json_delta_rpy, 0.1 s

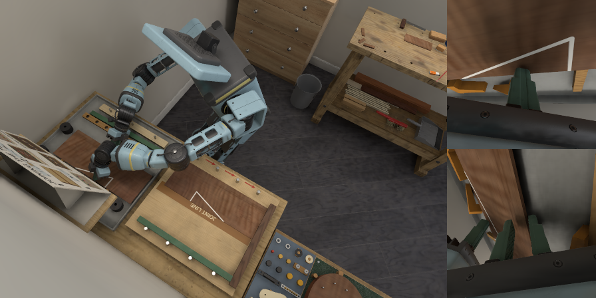R 635 13 34, 63 39 -67, -57 -35 -74, 22. L 745 123 40, 49 1 -87, -3 100 -1, 0. Base. Camera 527 778 1267, -29 -38 -88, -88 47 9

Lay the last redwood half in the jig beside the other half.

{"right": {"position": {"x": 0.9, "y": 1.3, "z": 5.5}, "rotation": {"roll": 0.0, "pitch": -0.4, "yaw": 0.0}}, "left": {"position": {"x": 0.0, "y": 0.3, "z": 1.0}, "rotation": {"roll": -1.5, "pitch": -0.1, "yaw": 0.0}}}
